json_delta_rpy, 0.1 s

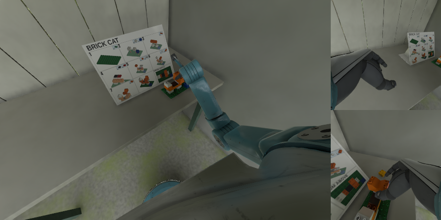R 605 -330 101, 62 15 -77, 22 -98 -2, 38, tips 15 11 124, 15 83 125, 7 44 70. L 440 355 230, 7 -71 -70, -100 -9 0, 34, tips 15 -13 124, 15 -80 125, 6 -44 74. Base. Camera 183 -31 487, 53 -25 -81, -43 -90 0

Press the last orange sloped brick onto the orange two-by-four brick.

{"right": {"position": {"x": -2.3, "y": -6.3, "z": 11.8}, "grip": 0.40}}
